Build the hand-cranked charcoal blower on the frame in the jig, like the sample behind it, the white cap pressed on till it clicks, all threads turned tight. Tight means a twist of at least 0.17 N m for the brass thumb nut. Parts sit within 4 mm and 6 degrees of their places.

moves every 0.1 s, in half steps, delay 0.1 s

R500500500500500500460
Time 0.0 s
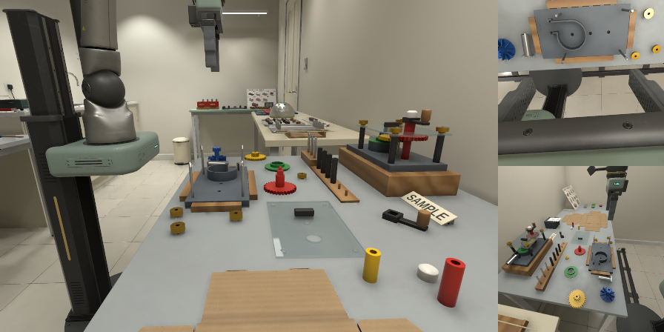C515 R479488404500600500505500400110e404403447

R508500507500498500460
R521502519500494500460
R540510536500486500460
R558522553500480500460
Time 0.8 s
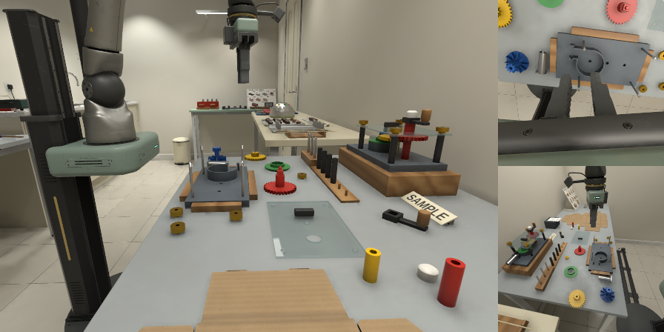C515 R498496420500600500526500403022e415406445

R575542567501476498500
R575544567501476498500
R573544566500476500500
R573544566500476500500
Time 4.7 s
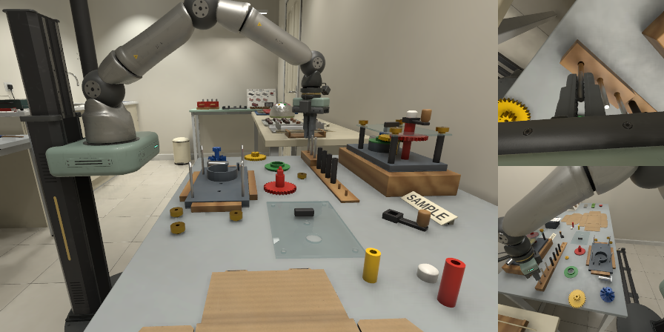C515 R550536466500600500574500433007e466443452

R441446451
R426462440
R422476438
R422482435
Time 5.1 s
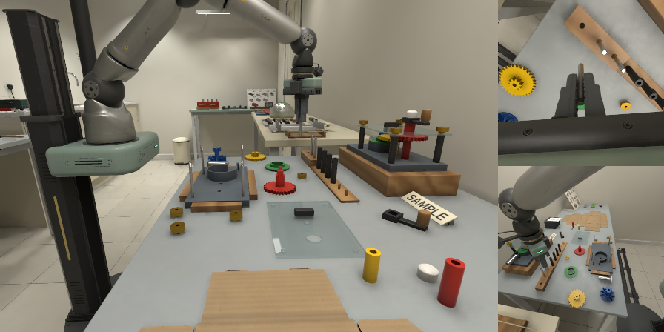C515 R538523457501600500574500433007e455430448

R423482434
R422482435
R420482434
R420482434
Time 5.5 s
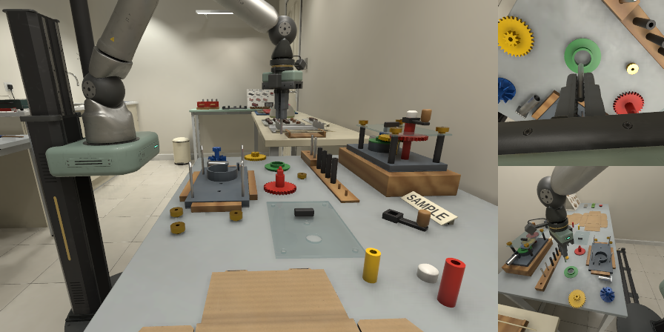C515 R521519443501600500574500433007e440419442

R422482435
R423484434
R421488433
R422502435
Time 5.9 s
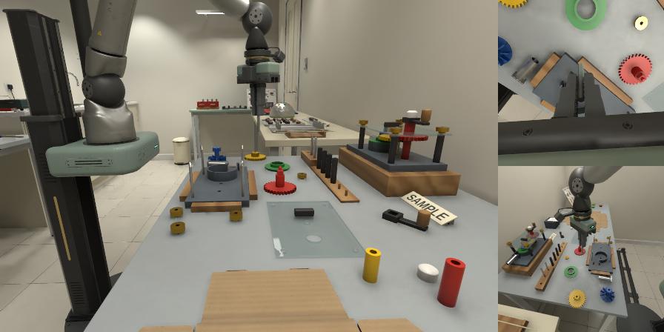C515 R503515428501600500575500433007e426411440

R426522440
R436548446
R448570455
R463582468
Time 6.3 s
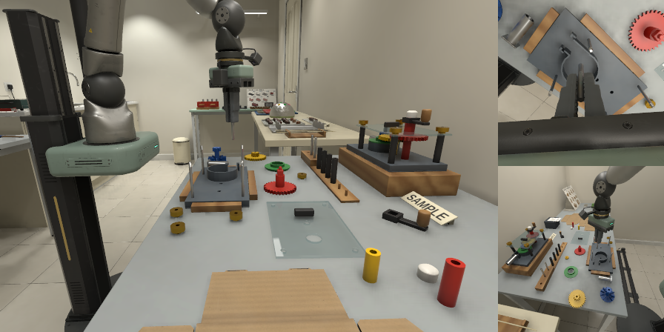C515 R487520415501600501575500433007e418408439

R478580483
R491562492
R497542498e519514479
R500520500
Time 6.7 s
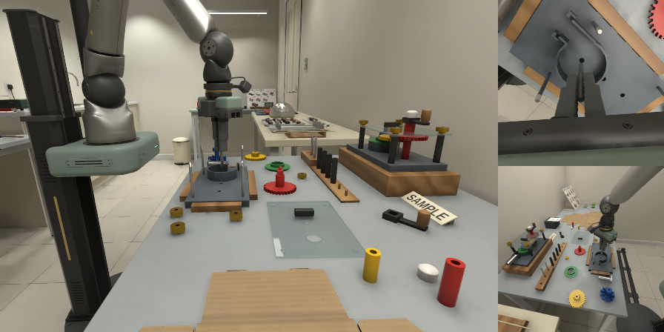C515 R481537410500600500575500433007e423412432

hold
hold
hold
R500506500
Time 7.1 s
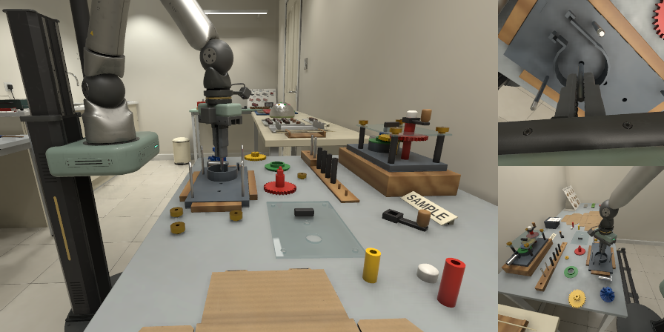C515 R481539410500600500575500433007e425413431

R500512500
R500514500
R502512501
R502512501
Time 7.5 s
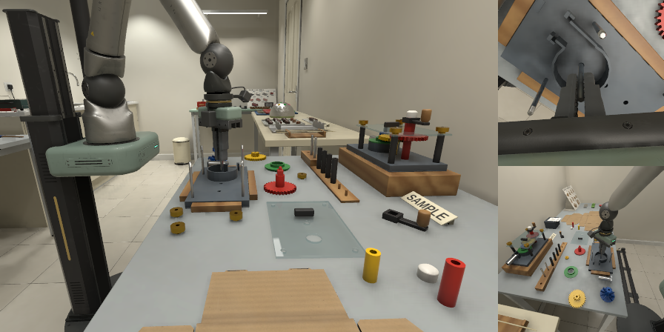C515 R481542410500600500574500433007e426414430

R500514500
R500514500
R500512500
hold
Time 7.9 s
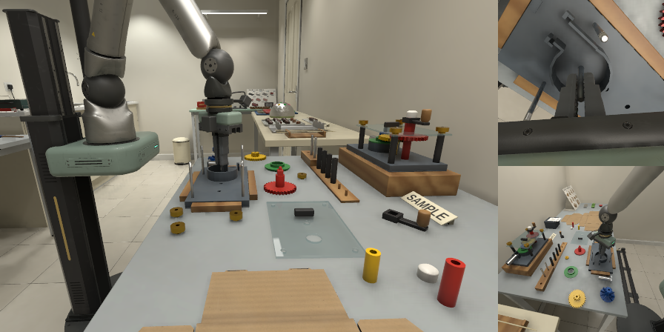C515 R481545410500600500575500433007e428415429

hold
R500502500500500500511
hold
hold
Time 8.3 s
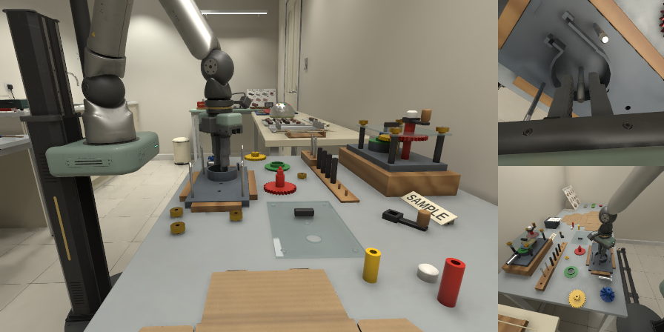C515 R481545410500600500575500433018e428415429

R500500500
R500498500
R500482500
R500462500
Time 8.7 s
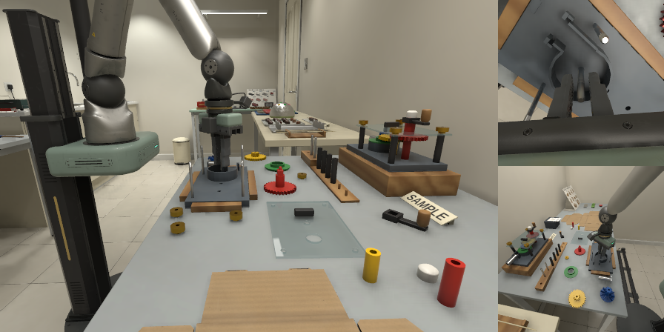C515 R481545410500600500575500433018e428415429

R502436501
R509422508500500500504
R538434526
R567458544
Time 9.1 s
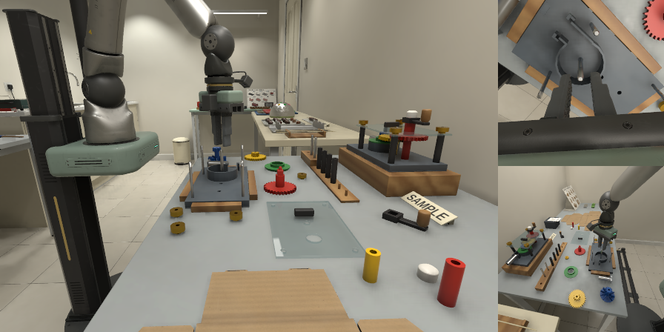C515 R483530411500600500574500433022e421411434

R583478556
R586492560
R588500561
R586500560
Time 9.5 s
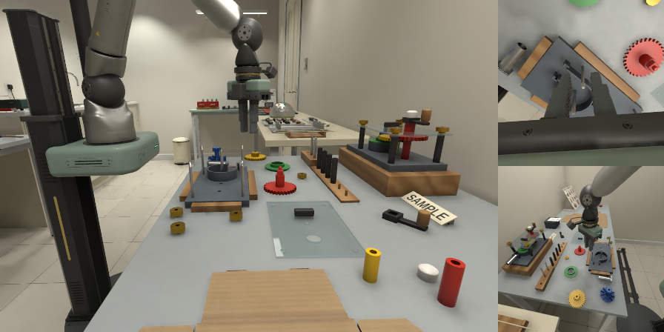C515 R501526423500600500575500433022e428413436

R586500560
R587502558
R587502558
R587500558
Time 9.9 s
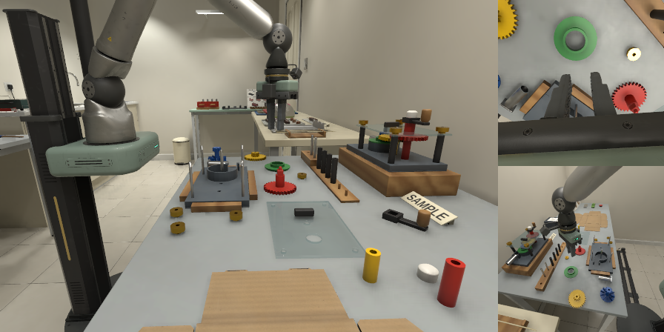C515 R521526437500600500575500433022e441420439

R586500560
R584500559
R582504555
R574508548
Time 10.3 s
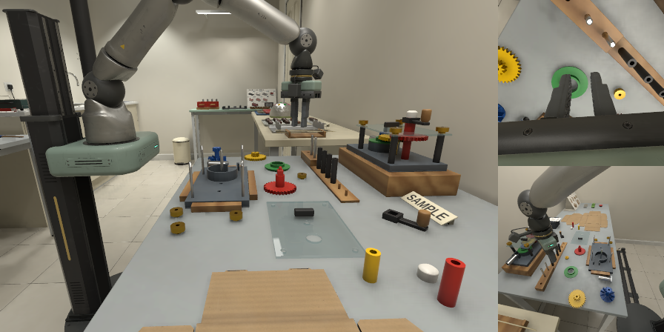C515 R540526450500600500575500433022e455430444

R554514535
R531514522
R515510511
hold
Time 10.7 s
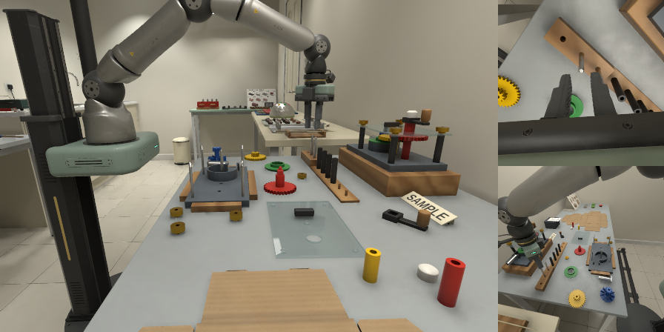C515 R550529456500600500575500433022e464441448

hold
hold
R500512500
R500526500
R500536500
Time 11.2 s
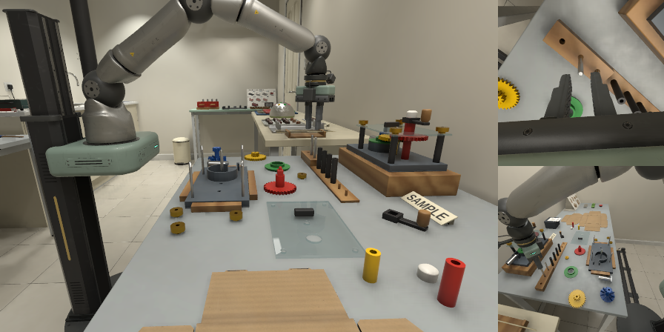C515 R550530457500600500575500433022e465442449

R500538500
R500538500
R500538500
R500534500
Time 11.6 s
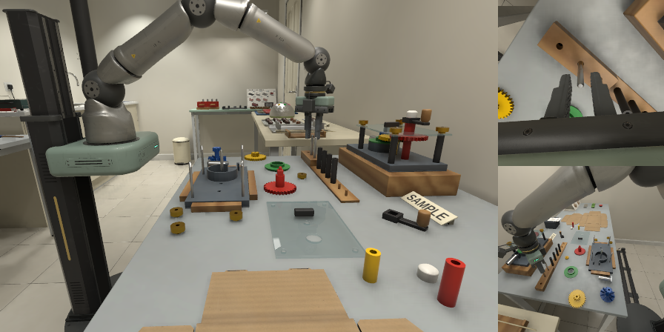C515 R550538456500600500575500433022e467445448

R500526500
R500514500
hold
hold
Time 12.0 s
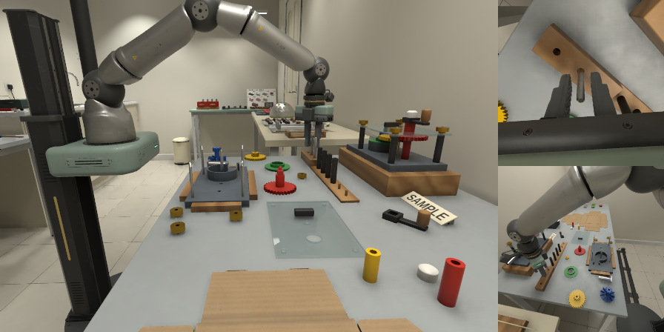C515 R550544457500600500575500433022e468447448

R500500500500500500478
hold
hold
hold
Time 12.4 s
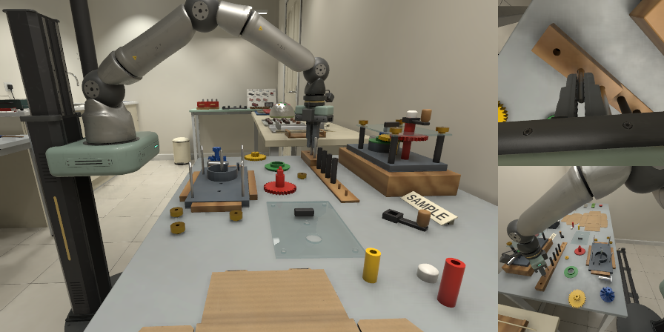C515 R550544457500600500575500433007e468447448

hold
hold
R500482500
R498460499
R496434495
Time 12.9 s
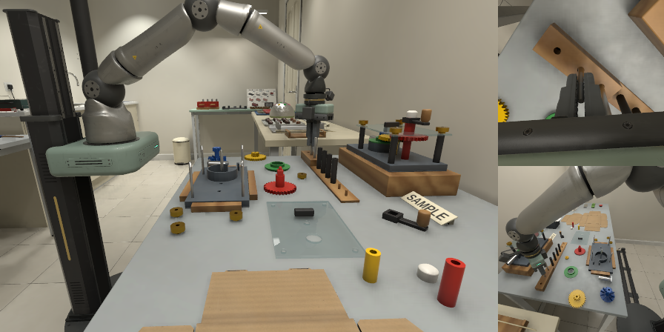C515 R550541457500600500575500433007e468446448

R488422489
R461440467
R434468442
R422486431
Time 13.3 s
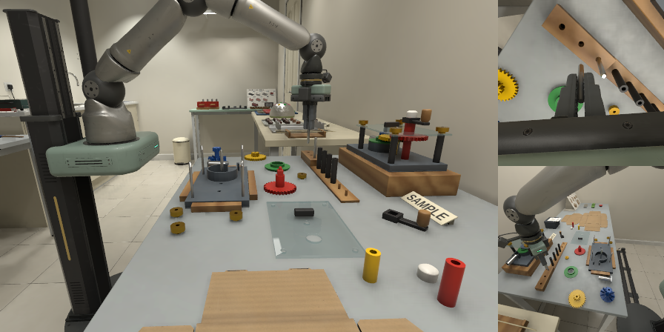C515 R544528451500600500575500433007e461437447

R419494432
R419498432
R420498430
R420498430
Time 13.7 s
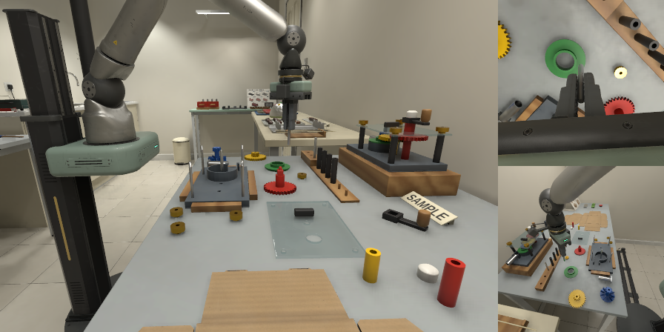C515 R526527436501600500575500433007e448425440

R420498430
R420498430
R420500430
R420500430
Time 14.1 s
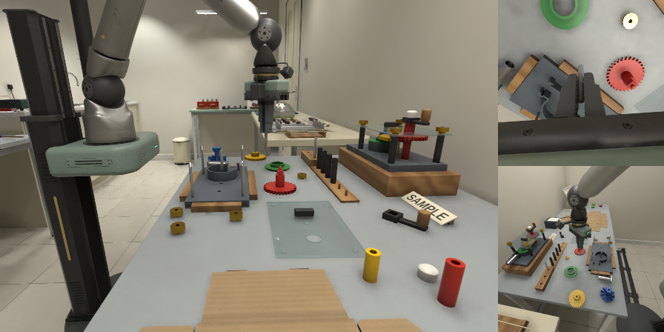C515 R508526420501600500575500433007e436417435

R420502430
R419508432
R423518434
R437536444
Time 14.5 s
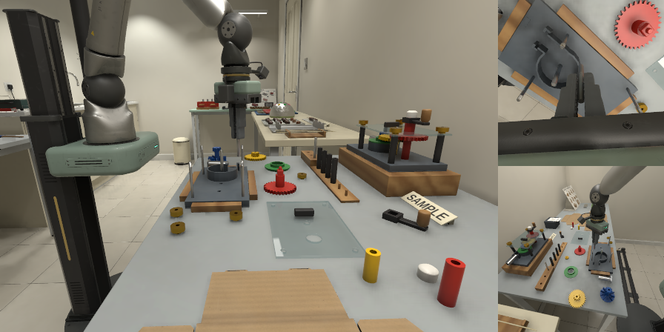C515 R490528405500600500575500433007e425413432

R454550458
R476550477
R492538493
R500522500
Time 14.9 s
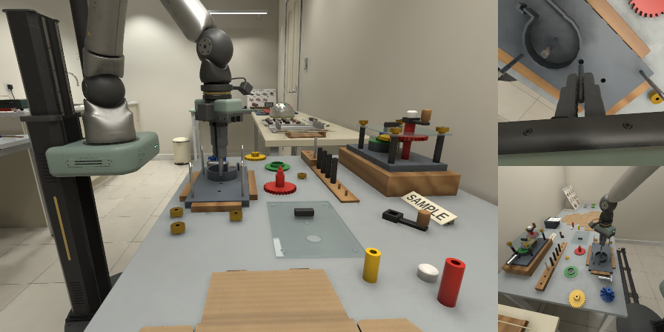C515 R482538397500600500575500433007e424414426

hold
hold
hold
R500506500
R500512500
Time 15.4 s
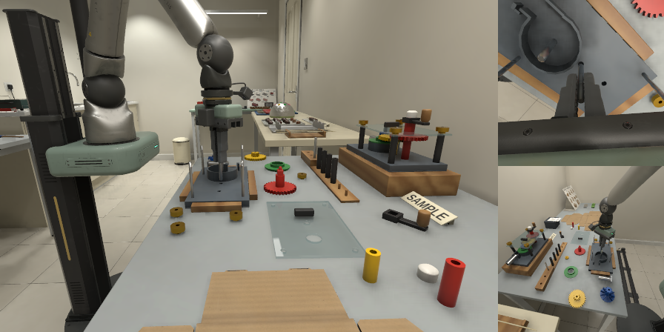C515 R482540397500600500575500433007e426415425

R500514500
R500512500
R500512500
R500514500
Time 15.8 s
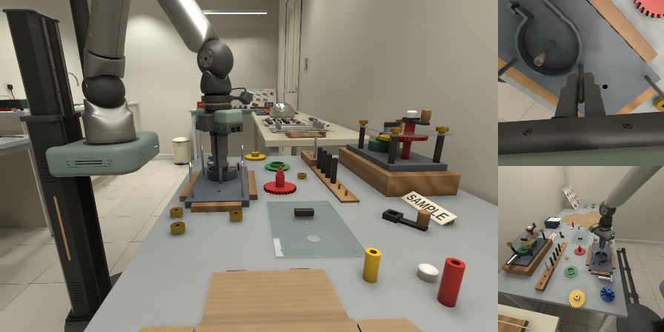C515 R482543397500600500575500433007e427417424

R500514500
R500512500
hold
hold
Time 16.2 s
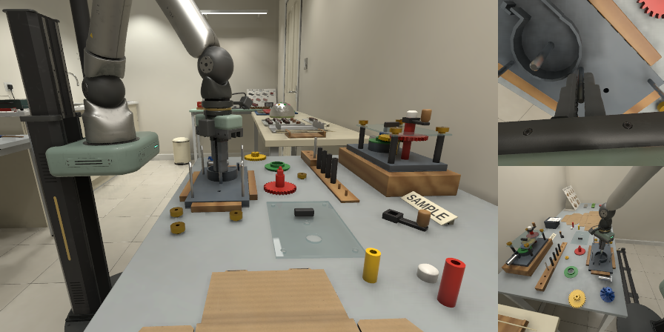C515 R482545397500600500575500433007e429418423

R500502500500500500511
hold
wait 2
R500498500
R500482500
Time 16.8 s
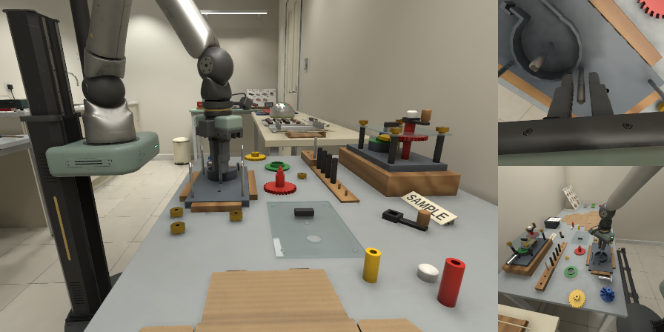C515 R482545397500600500575500433018e429418423

R502462501
R503436502
R509422508500500500504
R537434528
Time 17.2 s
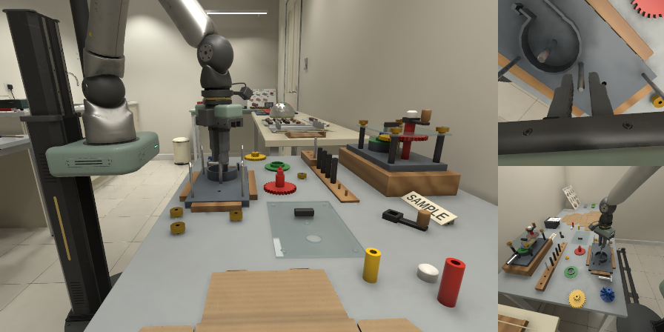C515 R482537397500600500575500433018e424414426

R568460550
R584482559e535514508
R585492561e544520504
R585496561
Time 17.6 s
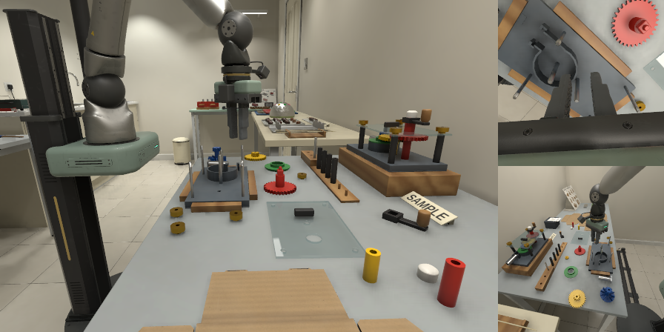C515 R495527407500600500575500433022e426414431

R587498562
R587500562
R587500562
R585500561
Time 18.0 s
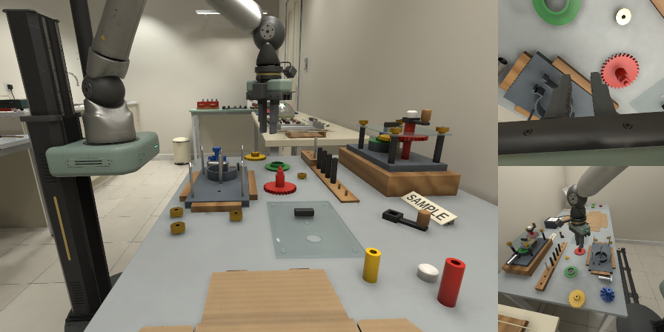C515 R514526420500600500574500433022e438420433

R585500561
R585500561
R585502561
R581504557
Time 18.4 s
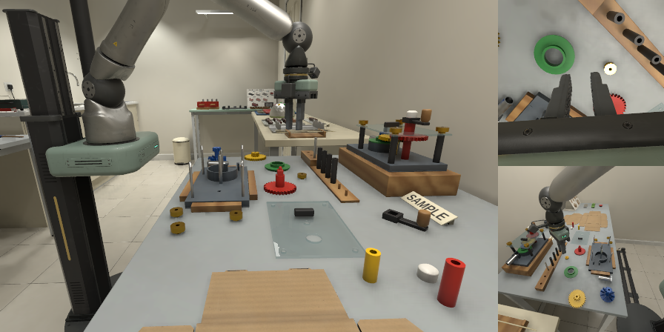C515 R533526434500600500574500433022e451429438

R574508553
R552514538
R531516522
R516508509
